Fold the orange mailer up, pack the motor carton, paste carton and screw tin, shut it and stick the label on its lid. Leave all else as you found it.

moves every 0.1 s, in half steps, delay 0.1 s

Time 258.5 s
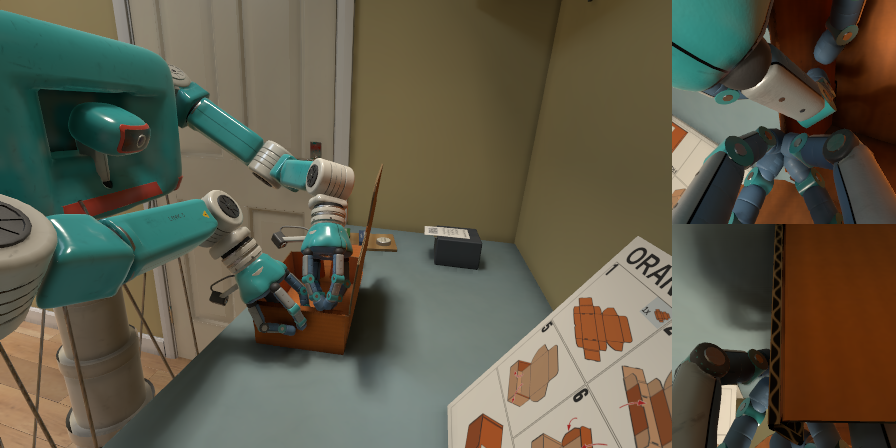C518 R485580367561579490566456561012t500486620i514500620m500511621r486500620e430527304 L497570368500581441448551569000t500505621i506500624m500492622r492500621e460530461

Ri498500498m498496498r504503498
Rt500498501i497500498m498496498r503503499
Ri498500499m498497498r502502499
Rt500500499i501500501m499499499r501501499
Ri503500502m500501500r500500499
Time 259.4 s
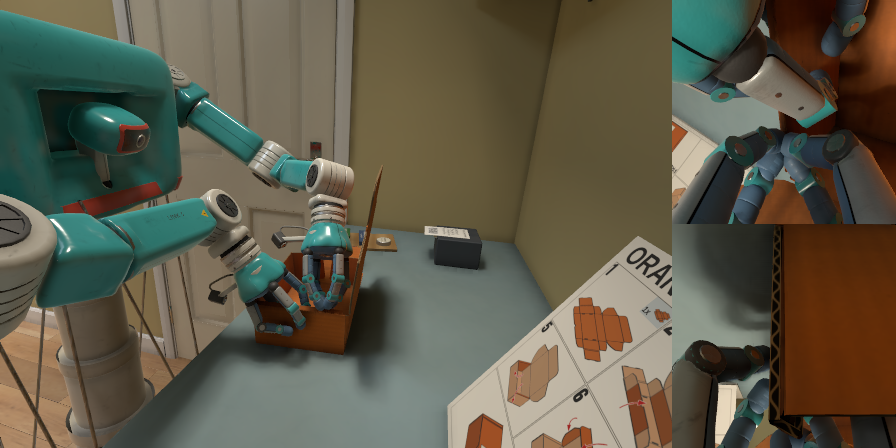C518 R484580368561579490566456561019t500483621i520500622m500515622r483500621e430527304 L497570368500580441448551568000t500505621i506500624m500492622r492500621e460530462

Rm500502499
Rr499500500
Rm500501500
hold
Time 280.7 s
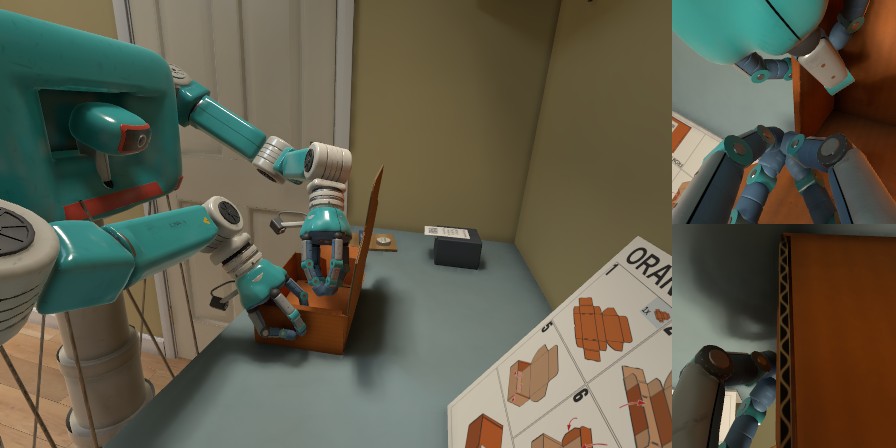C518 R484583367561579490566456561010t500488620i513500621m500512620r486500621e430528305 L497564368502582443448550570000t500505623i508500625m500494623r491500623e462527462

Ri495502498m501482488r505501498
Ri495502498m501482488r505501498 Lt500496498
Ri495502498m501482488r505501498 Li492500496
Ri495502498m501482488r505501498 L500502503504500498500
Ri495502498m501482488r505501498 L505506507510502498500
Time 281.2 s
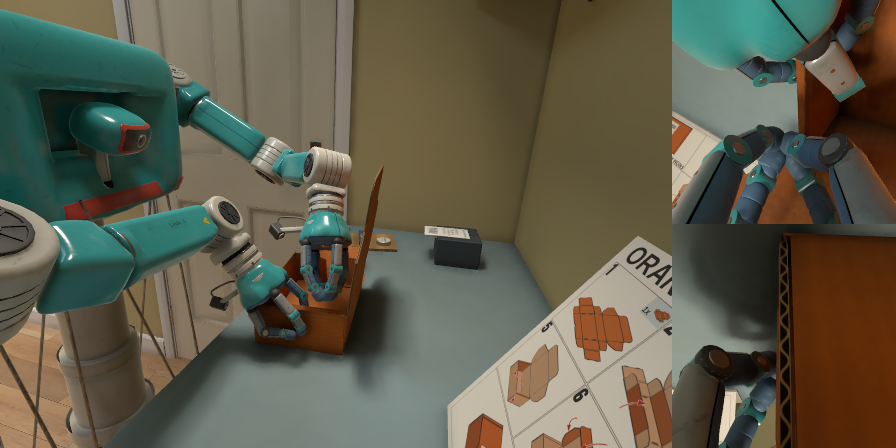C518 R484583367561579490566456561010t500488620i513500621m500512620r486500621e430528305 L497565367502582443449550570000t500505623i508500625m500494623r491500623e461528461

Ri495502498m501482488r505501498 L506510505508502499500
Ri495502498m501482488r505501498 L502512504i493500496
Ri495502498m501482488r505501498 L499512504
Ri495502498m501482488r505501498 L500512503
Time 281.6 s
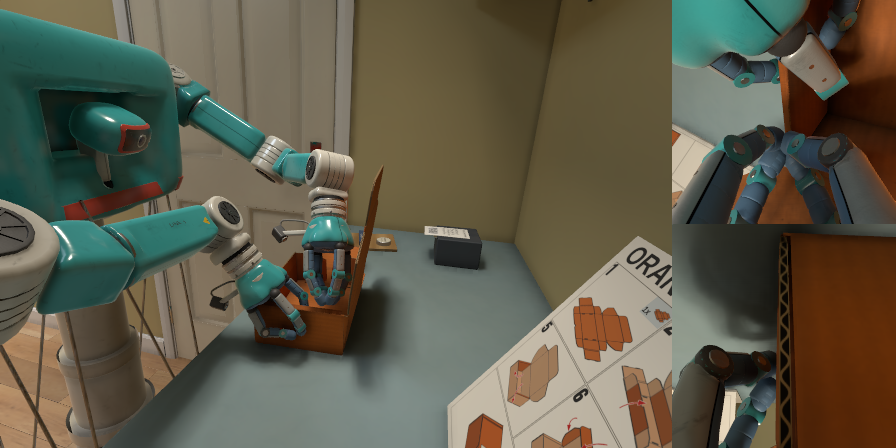C518 R484583367561579490566456561010t500488620i513500621m500512620r486500621e430528305 L498568368502585447450547572000t500505623i508500625m500494623r491500623e461527460

Ri495502498m501482488r505501498 L500512500t500497498
Ri495502498m501482488r505501498 L499512502i491500498
Ri495502498m501482488r505501498 L499516504
Ri495502498m501482488r505501498 L499522507t500494497i486500496m500510495r509500496
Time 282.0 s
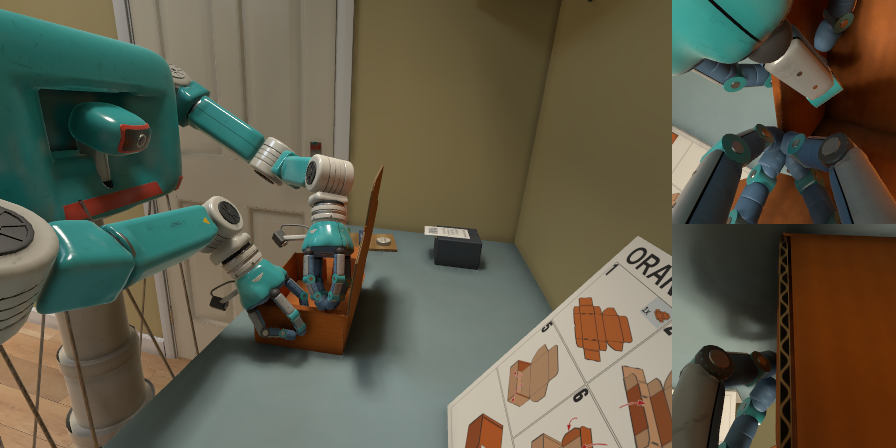C518 R484583367561579490566456561010t500488620i513500621m500512620r486500621e430528305 L498569368502584446450548572000t500506623i508500625m500494623r491500623e461528460

Ri495502498m501482488r505501498 L498528509t500493496i486500494
Ri495502498m501482488r505501498 L499534510i485500494m500510495
Ri495502498m501482488r505501498 L499540510t500492497i485500493m500510495r509500495
Ri495502498m501482488r505501498 L499546513
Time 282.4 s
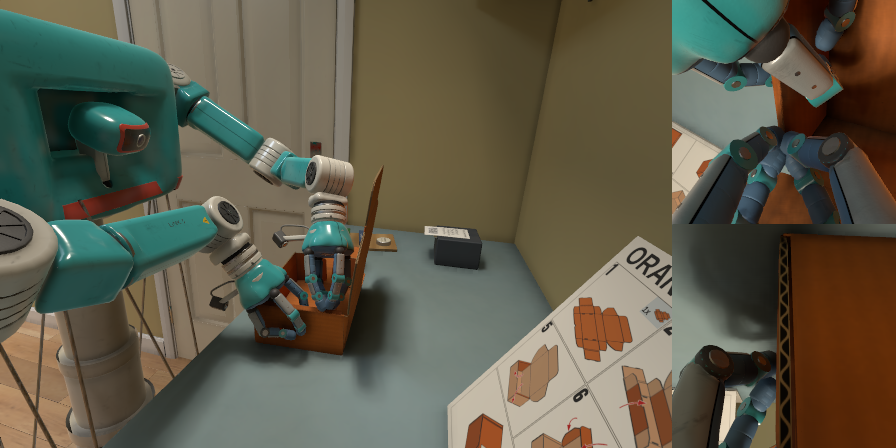C518 R484583367561579490566456561010t500488620i513500621m500512620r486500621e430528305 L498569368502583444450549571000t500505623i508500626m500495623r492500623e461528460

Ri495502498m501482488r505501498 Lm500511495r510500495
Ri495502498m501482488r506501498
Ri495502498m501482488r506501498 Li484500492
Ri495502497m501482487r506501497 Lm500511494
Rt500511493i495502498m501483489r505501498
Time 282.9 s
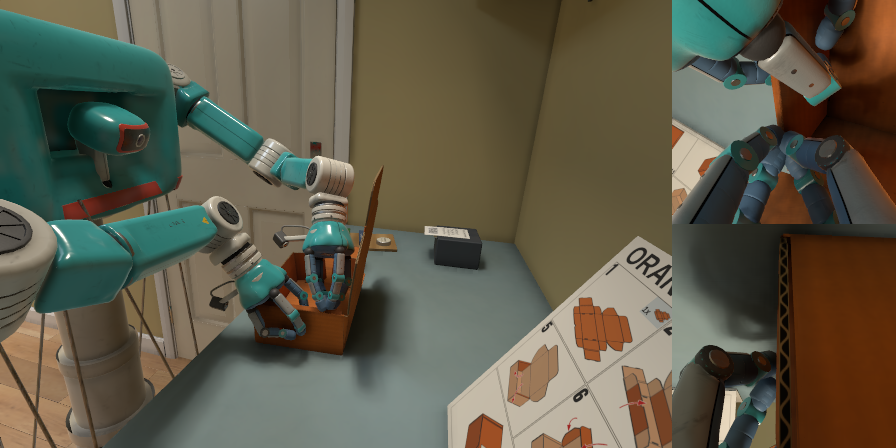C518 R484583367561579490566456561010t500488620i513500621m500512620r486500621e430528305 L498569368502582443450550570000t500505623i508500627m500495624r492500623e460529461

Rt500506497i498501499m501491495r502501499
Rt500499500i500500501m500500501r499500500
Rt500498500i502500500m500502500r498500500
Rt500498500i502500500m500502500r498500500
Rm500501499
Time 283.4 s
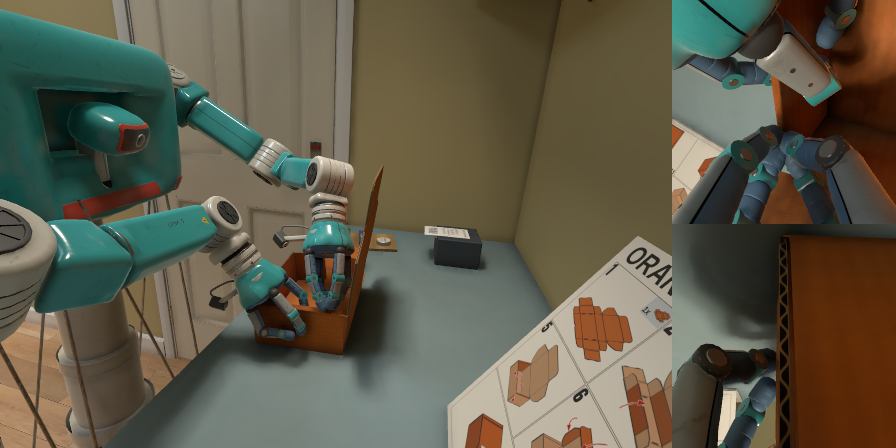C518 R484582367561579490566456561015t500486621i514500622m500514621r485500621e430528305 L498569368502582443450550570000t500505623i508500627m500495624r492500623e460529461

hold
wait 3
R504500498t500500499
R507502498
hold
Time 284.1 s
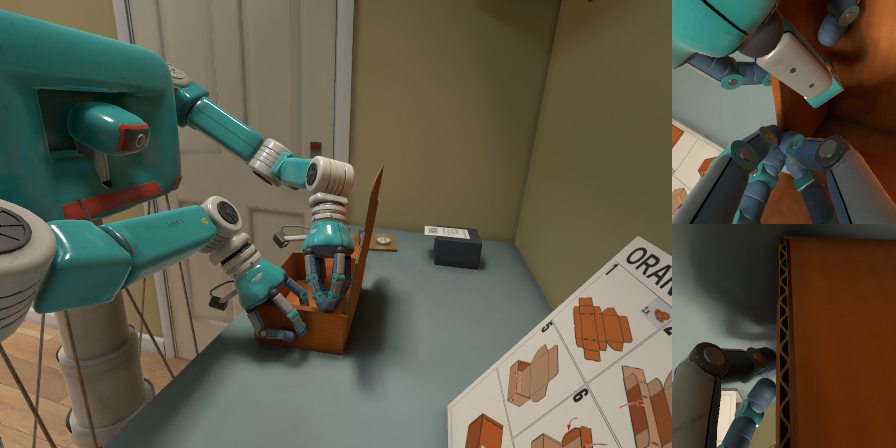C518 R484583367561579490566456561016t500485620i516500621m500515620r484500621e429528305 L498569368502582443450550570000t500505623i508500627m500495624r492500623e460529461

hold
Rt500497501i505500500m500503500r496500501
Rt500493502i508500500m500508501r494500501
Rt500491502i509500501m500510502r493500501
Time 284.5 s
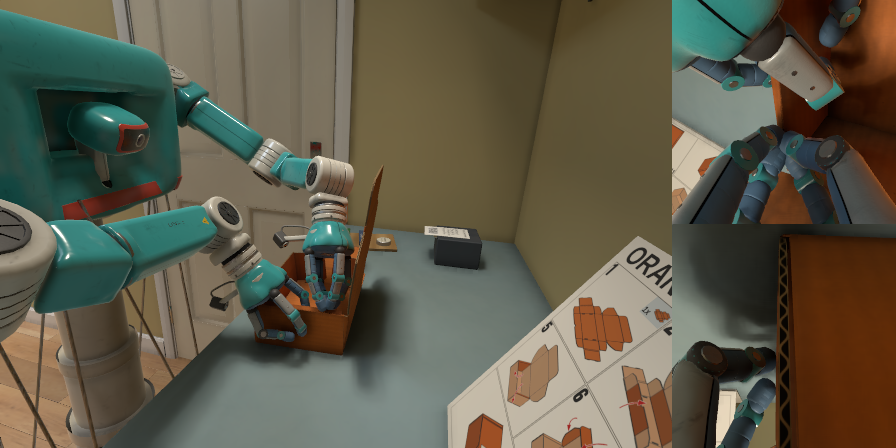C518 R484583367561579490566456561019t500484620i518500621m500516620r482500622e429528305 L498569368502582443450550570000t500505623i508500627m500495624r492500623e460529461

Rt500494502i506500501m500509502r495500501
Ri504500502m500504502
Rt500499501r498500501
hold
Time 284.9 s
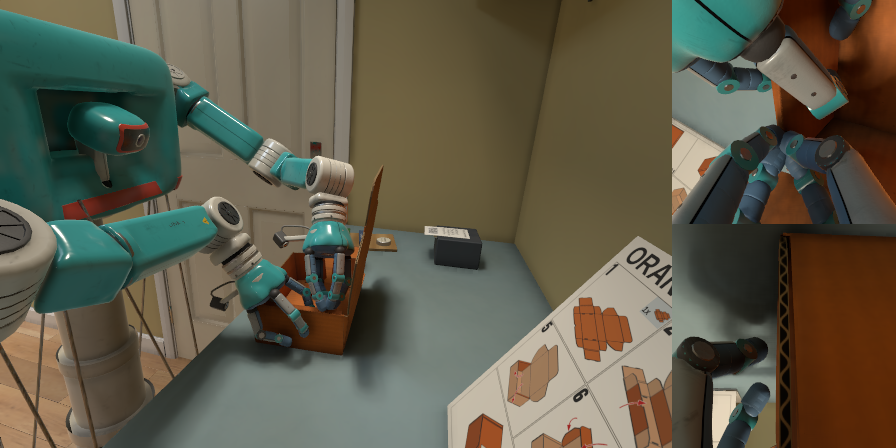C518 R485583367561579490566456561035t500476623i525500623m500525623r477500623e430528305 L498569368503582443450550570000t500505623i508500627m500495624r492500623e460529461

Rt500499500
hold
R503500500t500503500i496500500m500497500r503500500
R497500500t500504500i494500500m500495500r505500500 L498544509
R492500501t500504500r505500500 L498540509
R493500499t500505500i500500499m500495500r505500500 L498534506
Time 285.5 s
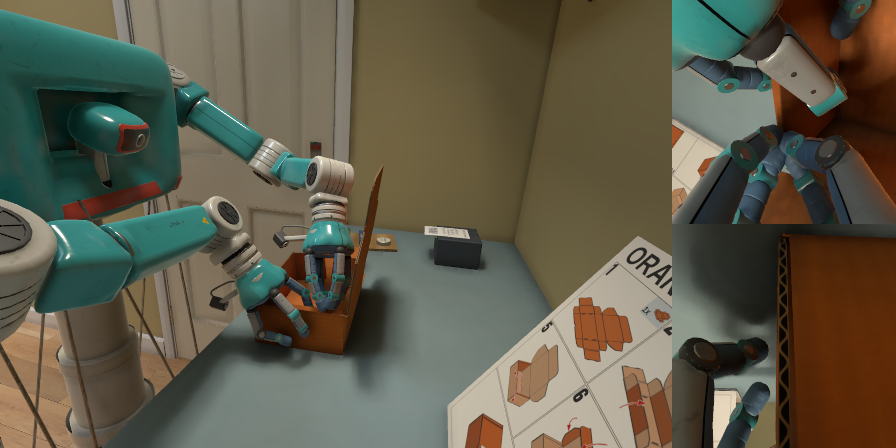C518 R484583367561579490566456561031t500478623i524500624m500523623r478500623e429528305 L498569368502582443450550570000t500505623i508500627m500495624r492500623e460529461

R497500500t500504500m500495500r505500500 L498528506
Rt500504500m500495500r505500500 L498524506
Rt500505500i501500500m500500499r505500500 L496520505
Rm500500499r506500499 L497518503
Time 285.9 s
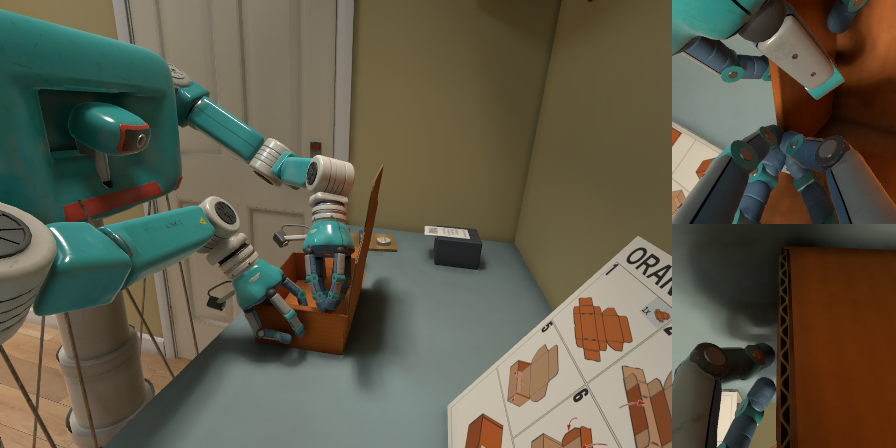C518 R483583368561579490566456561022t500483623i524500623m500518624r483500623e429529305 L498569368502583444450549571000t500505624i508500627m500495624r492500623e461528461

Rt500504500r504500499 L497516503506500500500
Rt500503498i495500498m500495498r506500497
Rt500512493i480500491m500480490r519500489
Rt500520486i469500481m500468479r530500477
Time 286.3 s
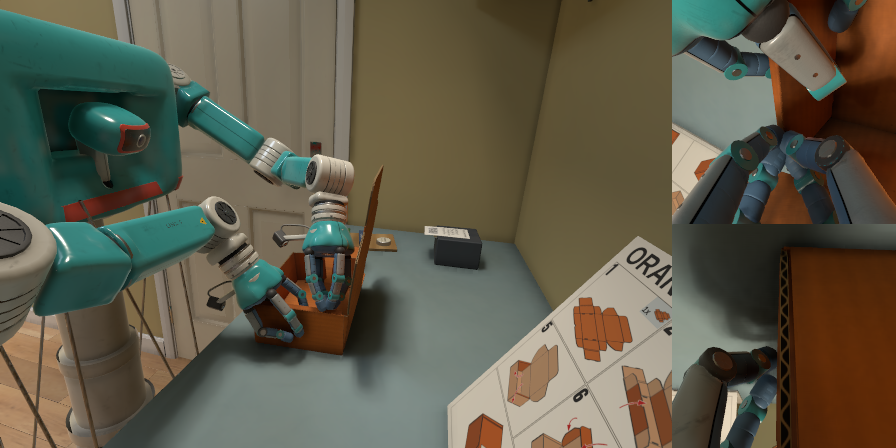C518 R483583367561579490566456561019t500486623i524500623m500519623r486500623e429529305 L498569368502584445450548572000t500505624i508500627m500495624r492500623e461528460

Rt500522484i469500479m500467476r533500473
Rt500520486i475500483m500471478 L497506503
L496492505
L492470522506500500500t500492496i483500492
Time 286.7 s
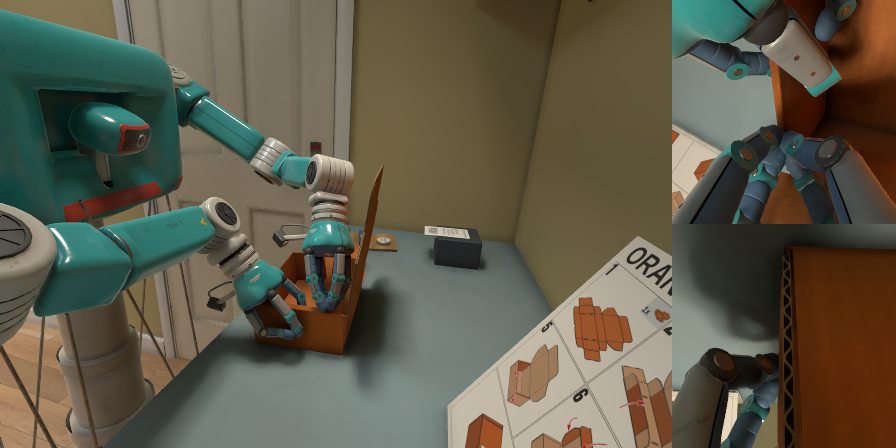C518 R483583367561579490566456561010t500491620i515500619m500513621r489500622e429529305 L498569368502584446450548572000t500505624i508500627m500495624r492500623e461528460

L485450542507498498500i485500491r511500495
L482458566513498498500t500491495i484500489m500513492r512500493e514482560
L479480585518498497500t500490494i483500488m500514491r514500492
L480492596521498497500t500489494i481500488m500516491r515500492
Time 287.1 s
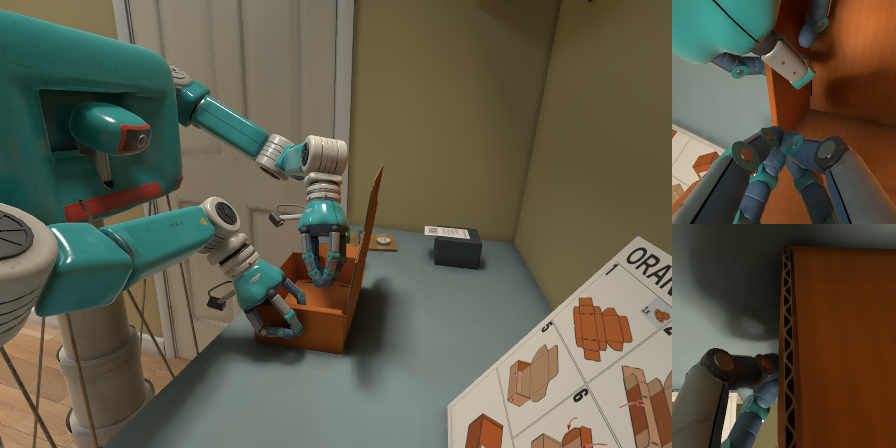C518 R483583368561579490566456561009t500491620i515500619m500513621r489500622e429529305 L496562377504587451449544574000t500505624i507500626m500495624r492500624e463525468

L479494601523498498500t500488493i480500487m500517490r516500491
Rt500514491i480500488m499476485r526500481 L479496601523498498500t500487493i479500487m500518489r517500490
Rt500512493i484500491m499479488r523500485 L480500599521498497500t500493496i487500492m500510494r509500495
Rm499479488 L482504601522496496500t500495498i490500495m500507496r506500497
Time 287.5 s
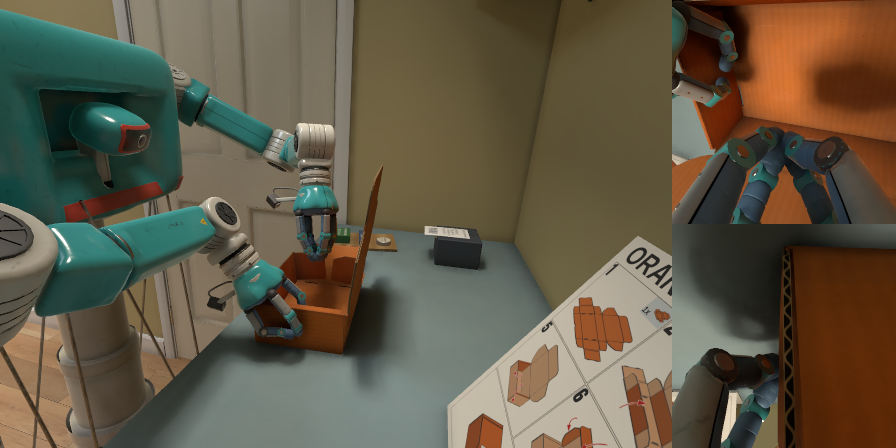C518 R483583368561579490566456561010t500491620i515500619m500513621r489500622e429529305 L492561399507594466448533579000t500504623i507500626m500495624r492500624e463523484

Rm499479487r523500484 L484508598524496497500t500495497
Ri483500490m499479487 L486512586523498498500t500495497m500507496
Rm499479487 L488514569518498497500i490500494
Rm499479487 L490522542510498498500
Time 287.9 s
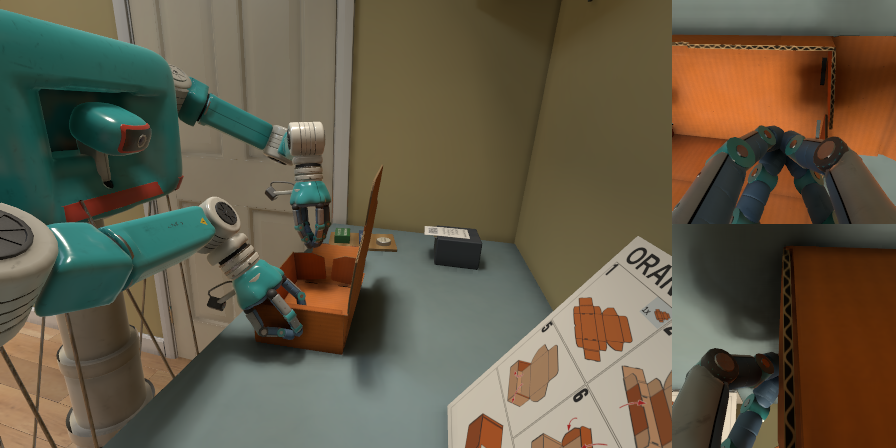C518 R483583368561579490566456561010t500490621i515500620m500513621r489500622e429529305 L489563421510598482447521582000t500505624i508500626m500494624r491500624e460521498

Rm498479487 L494532519t500495497
Rm498479487 L496528505r506500497
Rm498480487 L499522502
Rm498480487 L501516498
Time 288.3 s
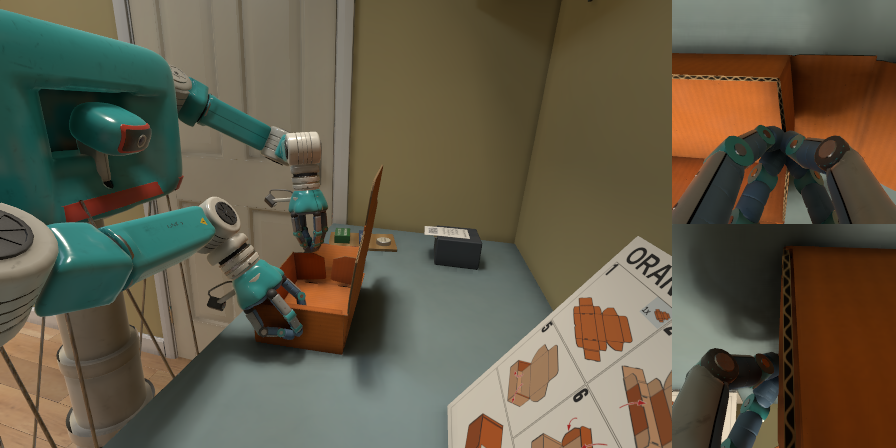C518 R483583368561579490566456561010t500490621i515500620m500513621r489500622e429529305 L488569427511598486447518583000t500505623i508500625m500494624r491500624e458522502

Rm498480487 L504514498t500492495i485500493m500512493r511500493
Rm498480487 L506520500502500501500t500483488i470500482m500525481r524500482
Rt499515490i480500487m498476484r526500481 L506524500t500477483i463500473m500532473r531500475
Rt499517488i477500484m498474481r529500477 L507526501t500476483i462500471m500533472r531500475
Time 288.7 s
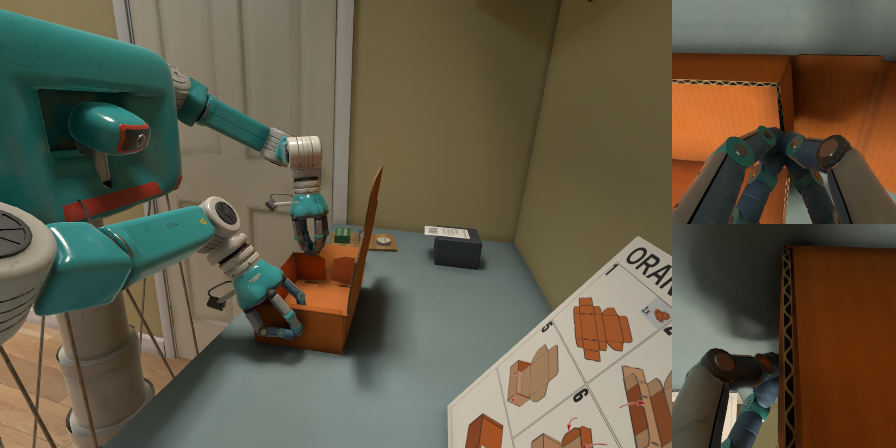C518 R483583368561579490567456560010t500490621i515500620m500514621r489500622e429529305 L489571426512598486447518583000t500505623i507500625m500495624r493500623e458523501

Rt499519486i474500481m498471478r531500474 L507528501t500475482i462500469m500533471r531500474
Rm498471478 L507528501t500474481i461500467m500534470r531500473
Rt499518487m498471479r531500475 Lt500473480i460500466m500535469r532500472
Rt499518487m498471479 L507516504t500473479i459500464m500535467r533500471
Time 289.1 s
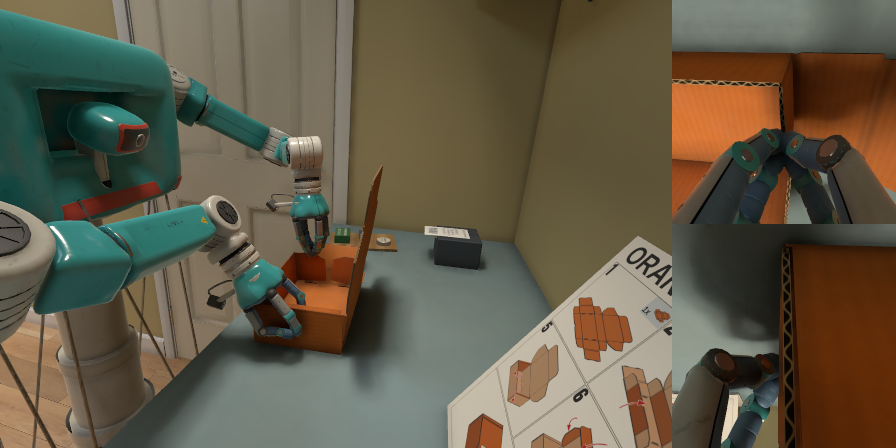C518 R483583367560580490568457560010t500491621i515500620m500514621r489500622e429529305 L489571426511598486447518583000t500505623i505500625m500495623r494500622e458523501

Rt499518487m498471479 L509502502
Rm498471479 L520486499501498496500
Rm497471479 L536472495499498492500i459500463m500535467r533500470
Rt499518487m497471478 L557474486498500487500i461500462
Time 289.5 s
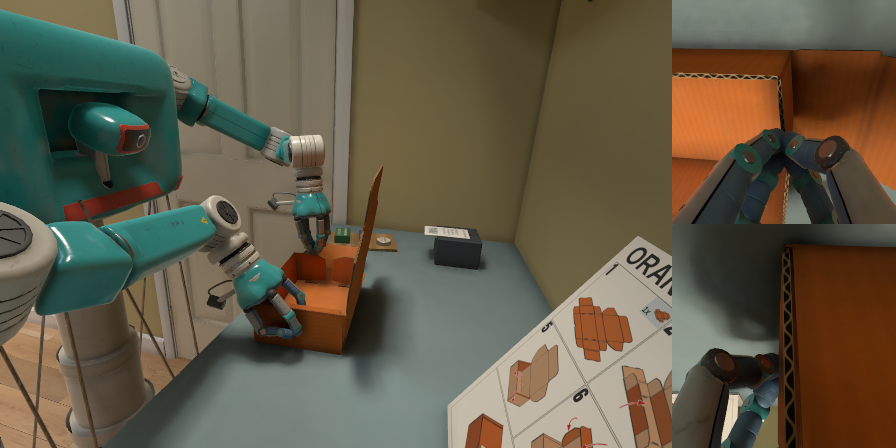C518 R483583367560580490567457560010t500491621i515500620m500513621r489500622e429529305 L491570426512598487447517583000t500504623i505500626m500496623r494500622e459522501

Rt499518487m497471478 L571486482496500483500i462500461
Rt499518487m497471478 L558504485496500486500
Rt499518487m497471478 L536516492498500490500
Rt499518487m497471478 L515518497i462500462
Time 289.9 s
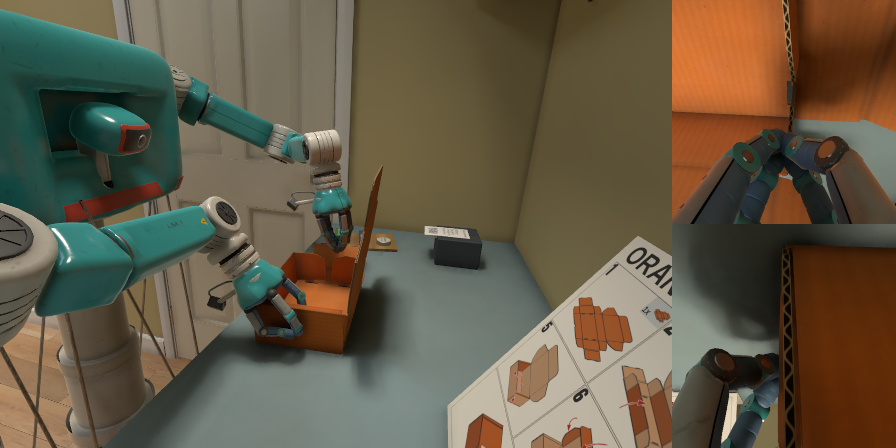C518 R483583368561579490567456560010t500491621i515500620m500513621r489500622e429529305 L504567423521597485449524582000t500504623i505500626m500496623r494500622e461520496

Rt499518487m497471478 L501516498
Rt499518487m497471478 L494514500t500476481i465500466m500533470r531500473
Rt499518487i474500480m497471478r531500473 L493520502t500482487i472500476m500526479r524500482
Rt499518487m497471478 L492524503t500484489i474500479m500524482r522500484
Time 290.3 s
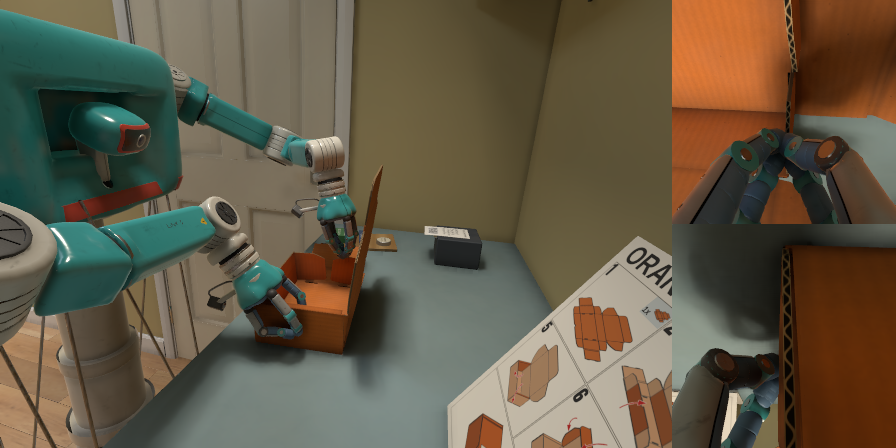C518 R483583368561579490567456560010t500491621i515500620m500513621r489500622e429529305 L506570422524596484450526582000t500503622i506500625m500495623r494500622e461521495

Rt499518487m497471478 L492528503t500476482i463500465m500535468r532500471
Rt499518487m497471478 L493530505t500476481i462500463m500536466r534500469
Rt499518487m497471478 L495530506
Rt499518487m497471478 L498528506t500479485i463500472m500532473r530500476
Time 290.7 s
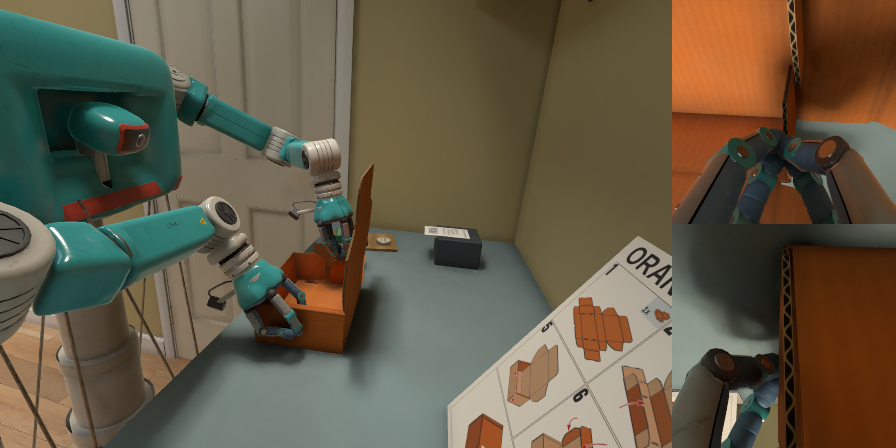C518 R483583368561579490566456560010t500491621i515500619m500513621r489500622e429529305 L504571422524596484450527582000t500502621i506500625m500495623r493500622e460522496

Rt499518488m497471478 Lt500481488i466500476m500530477r527500480
Rt499518487m497471478 Lt500482489i467500478m500528479r526500482
Rt499518488m497471478 Lt500486492i473500483m500523484r520500487
Rt499518488m496471478 Lt500489494i477500486m500519488r517500490
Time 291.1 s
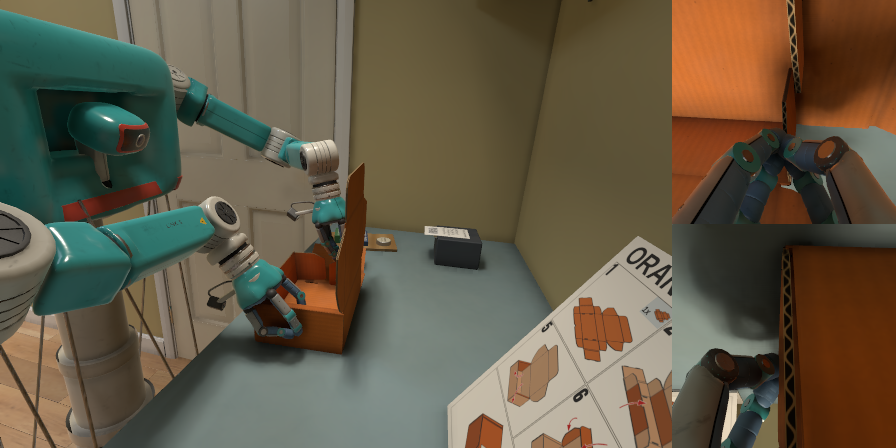C518 R483583368561579490567456560010t500491621i515500619m500513621r489500622e429529305 L504571422524596484450527582000t500503622i506500626m500495624r493500623e460523496

Rt499517488m496471478 L503512505t500501499i491500494m500506495r504500496
Rt499517488m496471478 L503498505t500527504i520500501m500476502r476500503
Rt499517488m496471478r531500474 L502482504t500547502i543500499m500453500r455500501
Rt499517488m496471478 L496466502t500548500i546500497m500456501r457500501
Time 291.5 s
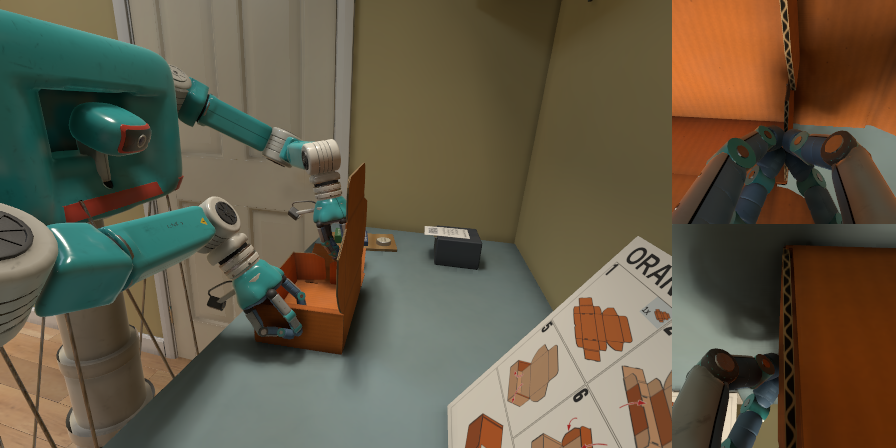C518 R483583368561579490567456560010t500491621i515500619m500513621r489500622e429529305 L504571423523596485449525582014t500515625i512500626m500487624r485500624e460522496

Rt499517488m496471478 L492458501i537500496m500465498r467500498
Rt499517488m496471478 L490460499t500514497i520500496
Rt499517488m496471478 L493472499490502505500m500491498
Rt499517488m496471478 L494486500479504509500
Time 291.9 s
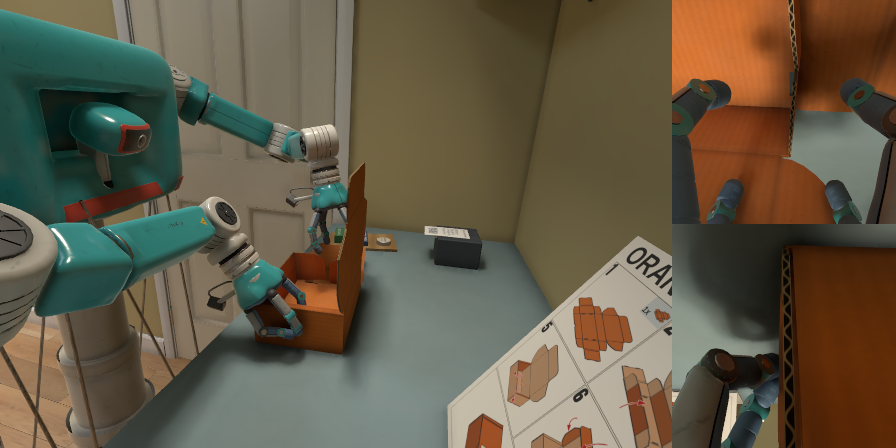C518 R483583368561579490566456560010t500491621i515500619m500513621r489500622e429529305 L503563422523596483449526582095t500555623i554500624m500446624r446500624e461519497

Rt499517488m496471478 L496494502475502510500
Rt499517488m496471478 L494492500475502510500
Rt499517488m496471478 L494492500475504510500
Rt499517488m496471478 L494494500474504509500
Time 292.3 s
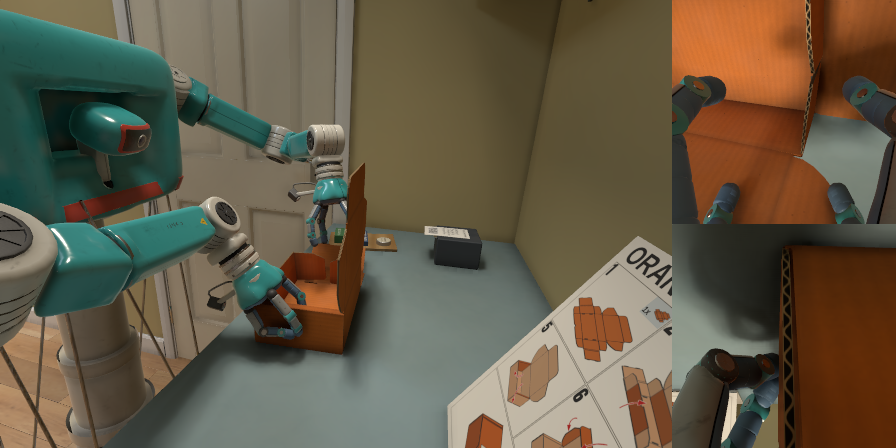C518 R483583368561579490566456561010t500491621i515500619m500513621r489500622e429529305 L502562422515593466449537578099t500556623i556500623m500444623r444500623e458521502

Rt499517488m496471478 L497494500474502509500
Rt499517488m496471478 L496494499475504510500
Rt499517488m496471478 L494494500477504509500
Rt499517488m496471478 L494494500475504510500
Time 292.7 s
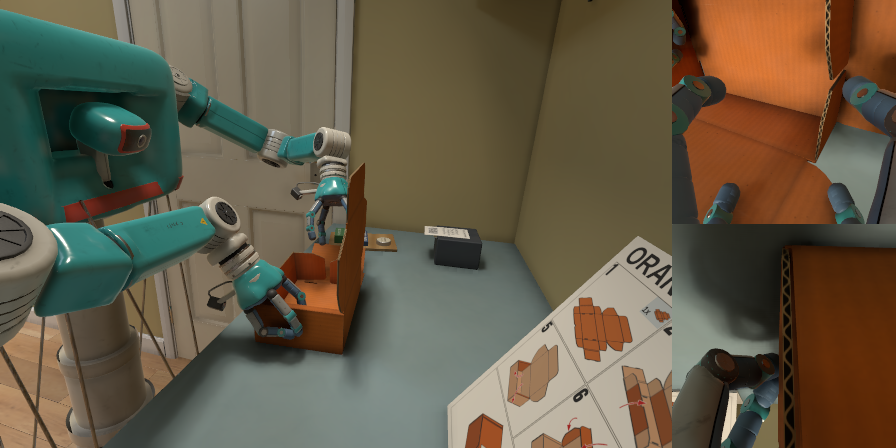C518 R483583368561579490566456561010t500491621i515500619m500513621r489500622e429529305 L501561422506585448448547571099t500556623i556500623m500444623r444500623e454524506

Rt499517488m496471478 L494494500475504510500
Rt499517488m496471478 L494496498475502510500
Rt499517488m496471478 L494496498474502509500
Rt499517488m496471478 L494494498474504509500
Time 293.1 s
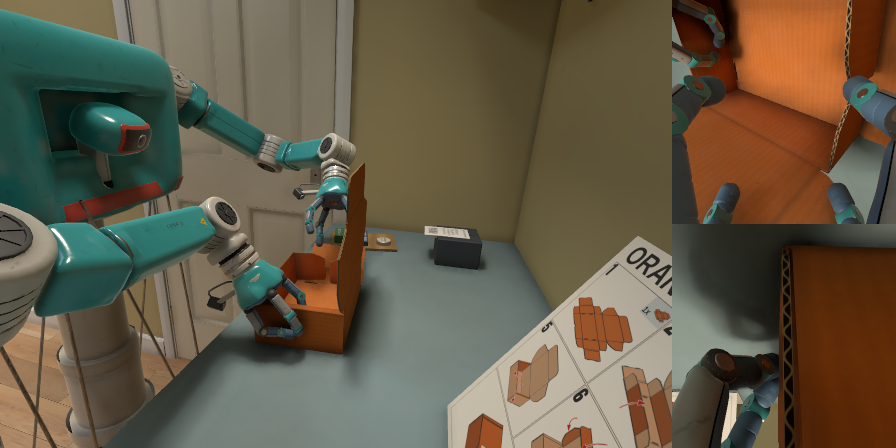C518 R483583368561579490566456561010t500491621i515500619m500513621r489500622e429529305 L500560421499574433445555563099t500556623i556500623m500444623r444500623e450528508

Rt499517488m495471478 L493494499475504510500
Rt499517488m495471478 L494496500475502510500e486516501
Rt499517488m495471478 L494496500475502510500
Rt499517488m495471478 L493494499475504510500
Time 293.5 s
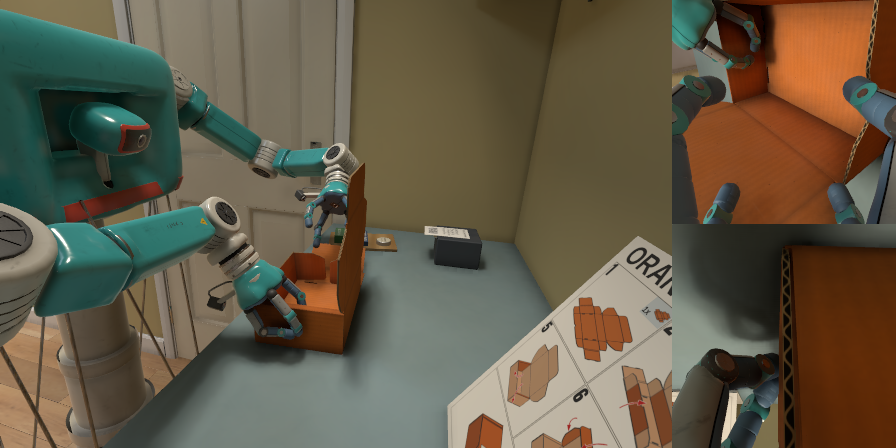C518 R483583368561579490566456561010t500491621i515500619m500513621r489500622e429529305 L499559421492560420442562553099t500556623i556500623m500444623r444500623e447532509

Rt499517488m495471478 L494494498475504510500
Rt499517488m495471478 L494496498474504509500
Rt498517489m495471479 L493496499474504509500
Rt498517489m495471479 L494494498475502510500
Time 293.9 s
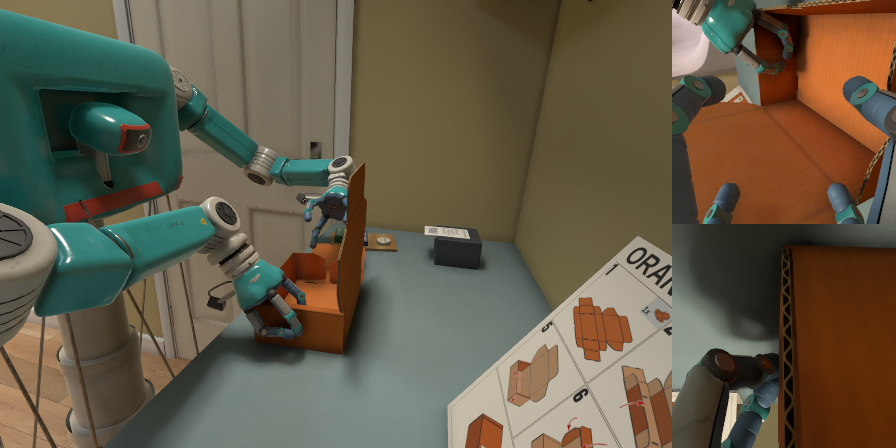C518 R483583368561579490566456561010t500491621i515500619m500513621r489500622e429529305 L497558420485542411438567542099t500556623i556500623m500444623r444500623e444537506

Rt498517489m495471479 L496496499477502509500
Rt498517488m495471478 L496496499477504509500
Rt498517488m495471478 L496504499485502505500
Rt498517488m495471478 L496510499
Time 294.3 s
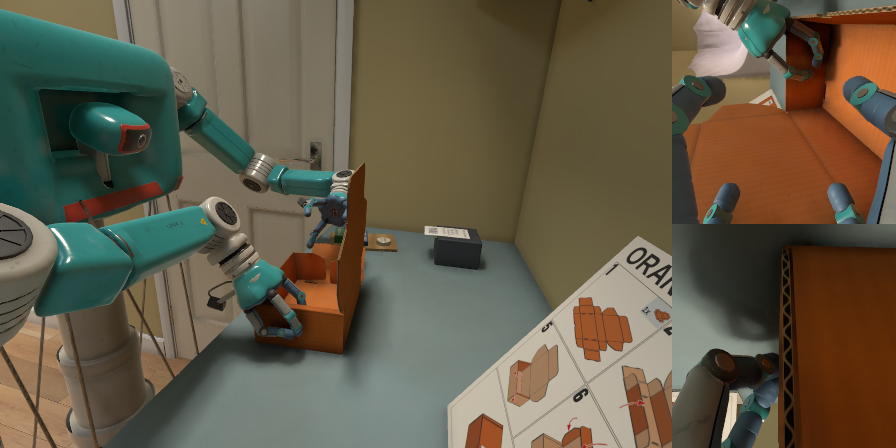C518 R483583368561579490566456561010t500491621i515500619m500513621r489500622e429529305 L496557419480525405434569532099t500556623i556500623m500444623r444500623e441542503

Rt498517489m495471479 L497514500
Rt498517489m495471479 L497516500500502500500
Rt498517489m495471479 L498516499
Rt498517489m495471479 L500512500500500500500
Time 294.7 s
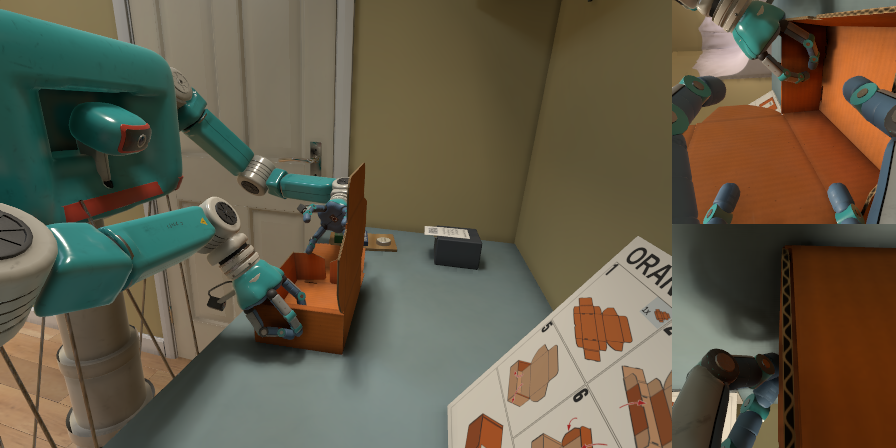C518 R483583368561579490566456561010t500491621i515500619m500513621r489500622e429529305 L496561419480524405434569531099t500556623i556500623m500444623r444500623e441544501

Rt498517489m495471479 L499506502
Rt498517488m495471478r532500473 L497502500
Rt498517488m495471478
Rt498517489m495471479r531500474
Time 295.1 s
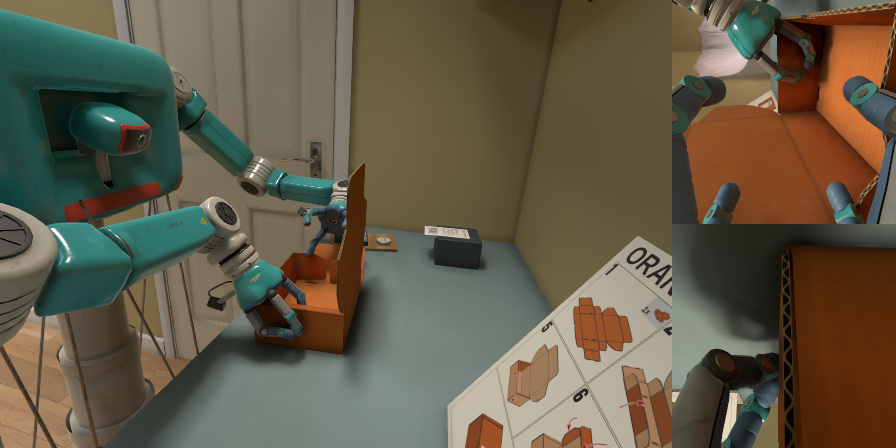C518 R483583368561579490566456561010t500491621i515500619m500513621r489500622e429529305 L496562419480524405435569531099t500556623i556500623m500444623r445500623e441544500

Rt498517489m495471479 Lr498500500
Rt498517489m494471479 Lt500494500i497500500m500503500r502500500
Rt498517488m494471478r532500473 L499504502t500493500i489500500m500511500r510500500
Rt498517488m494471478 L499506502t500489500m500512500
Rt498517489m494471479r531500474 L497506500t500491500i486500500m500514500r513500499
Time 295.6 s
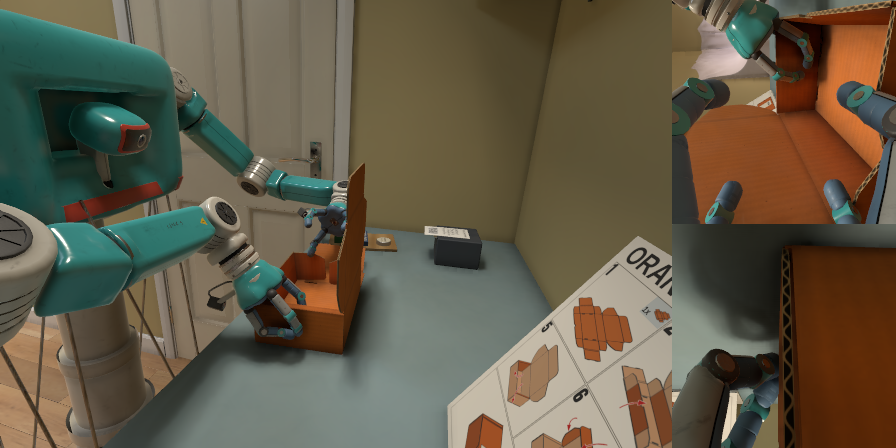C518 R483583368561579490566456561010t500491621i515500619m500513621r489500622e429529305 L496563420480524405435569531088t500550623i550500623m500449623r451500624e441544500

Rt498517489m494471479 L497508500t500480497i472500495m500528495r527500494
Rt498517489m494471479 L499508502t500472492i460500486m500539486r539500486
Rt498517489m494471479 L499506502t500474492m500534486r533500487
Rt498517489m494471479 L500504500t500513502i519500503m500482503r481500504
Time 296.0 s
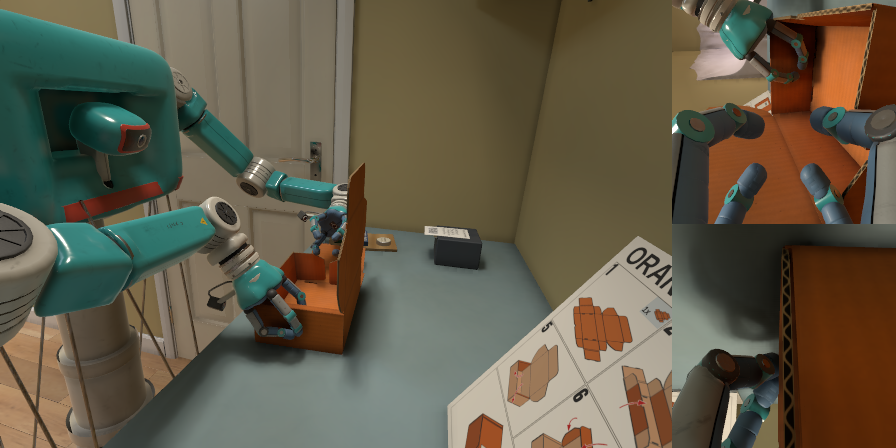C518 R483583368561579490566456561010t500491621i515500619m500513621r489500622e429529305 L496565420480524405434568531031t500526619i519500617m500481617r481500616e440545500

Rt498517488m494471478r531500473 L499506502t500523506i531500509
Rt498517488m494471479
R499498502500500500500t498517489m494471479r532500473 L499498502500500500500t500511502r482500502
Rt498517489m494471479r532500472 L497502500t500510501r484500501
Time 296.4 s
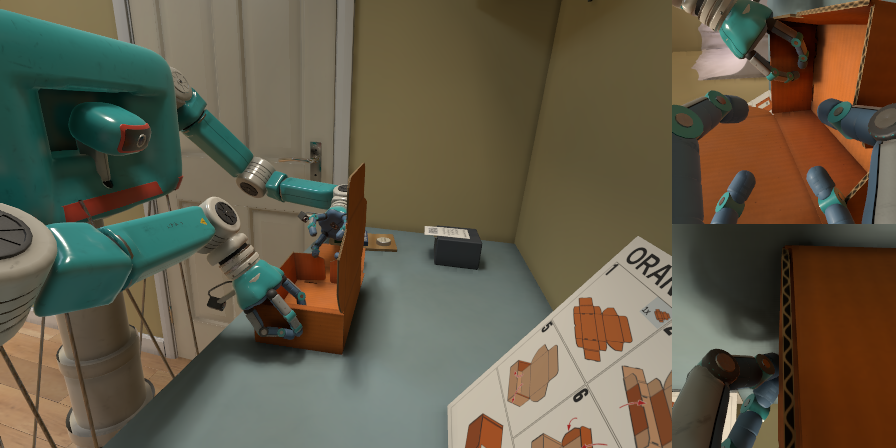C518 R483583368561579490566456560010t500491621i515500619m500513621r489500622e429529305 L496565420480524405435569531065t500538623i541500623m500459623r467500623e440545499

Rt498517489m494471479 Lt500509500r484500500
Rt498517489i475500480m494471479 Lt500508500r484500500
Rt498517489m494471479 Lt500507500r484500499
Rt498517489m494471479 Lt500507500r484500499
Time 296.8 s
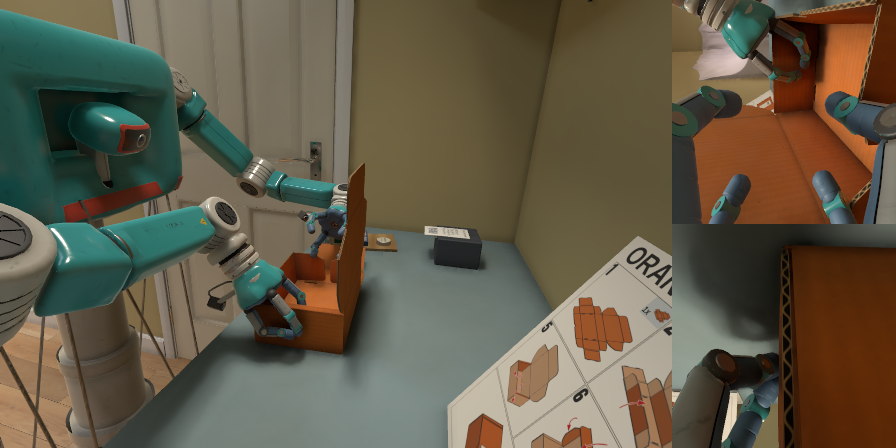C518 R483583368561579490567456560010t500491621i515500619m500513621r489500622e429529305 L497565420480524405435569531074t500543623i544500623m500456623r461500623e440545499

Rt498517489m494471479 Lr484500499
Rt498517488m494471479 L497514503r483500499
Rt498517488m494471479 L496522505502500504500
Rt498517489m494471479 L496526505r483500499
